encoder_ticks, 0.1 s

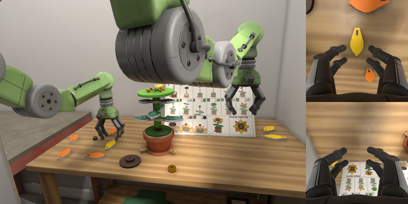R joints 17 11 54 44 126 140 9, 561 -345 180, 0 0 -100, -17 98 0, 49, tips 18 -32 147, 18 33 147, -18 32 146, -18 -32 146. L joints 1 -12 49 60 41 -120 -41, 485 204 43, -1 -1 -100, -17 99 0, 53, tips 19 35 146, 18 -34 146, -18 -35 146, -18 34 146. Torso joints 725. Base. Camera -149 -307 402, 88 40 -26, 39 -92 -7
2242,2176,2659,2548,3482,3639,2152,49,18,-32,147,18,33,147,-18,32,146,-18,-32,146,2062,1917,2603,2726,2516,685,1586,53,19,35,146,18,-34,146,-18,-35,146,-18,34,146,725,0,0,2048

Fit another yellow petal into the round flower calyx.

2242,2176,2659,2548,3482,3639,2152,49,18,-33,147,18,33,147,-18,33,146,-18,-32,147,2059,1930,2567,2720,2486,738,1565,53,19,34,146,18,-35,146,-18,-35,146,-18,35,146,725,0,0,2048
